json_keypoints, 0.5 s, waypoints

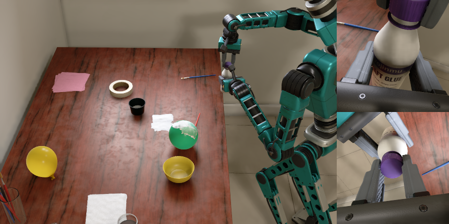R 486 95 924, 1 -1 -100, 83 56 0, 29. L 486 97 845, 81 -49 -32, -52 -86 0, 51. Camera -654 1471 2075, 58 -52 -63, -67 -74 -2
{"right": {"points": [484.8, 96.6, 1044.2, 465.3, 81.5, 924.2, 506.0, 109.3, 924.2]}, "left": {"points": [388.7, 156.0, 883.4, 468.0, 66.8, 845.6, 504.5, 127.6, 845.4]}}

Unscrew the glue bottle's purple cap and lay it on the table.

{"right": {"points": [480.5, 100.2, 1044.2, 481.2, 82.8, 924.3, 479.5, 116.9, 924.2]}, "left": {"points": [392.2, 153.0, 885.5, 476.0, 73.9, 844.4, 501.0, 114.9, 844.4]}}
